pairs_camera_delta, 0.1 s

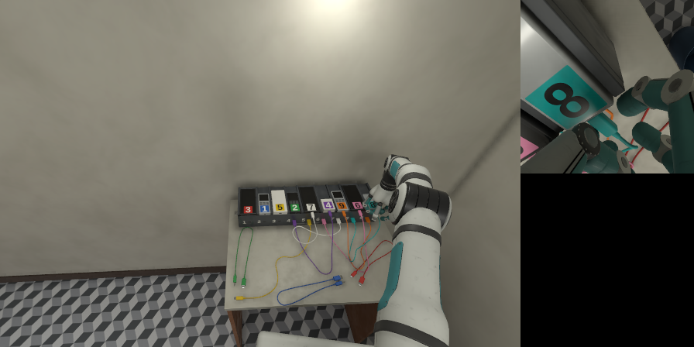R 499 174 1028, -3 82 58, 2 58 -82, 42, tips 0 28 99, 24 -7 138, 17 25 142, -17 25 143, -16 -2 136. Base. Camera 922, 0 -73 -69

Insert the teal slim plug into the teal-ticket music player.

position x=-1 y=+0 z=+1 rotation rx=-0.1 ry=+0.2 rz=+0.1 grip=+9 thumb thumb_x=+0 thumb_y=+0 thumb_z=+0 index index_x=+12 index_y=-4 index_z=+4 middle middle_x=+8 middle_y=+11 middle_z=+3 ring ring_x=-8 ring_y=+11 ring_z=+4 little little_x=-11 little_y=-8 little_z=+6
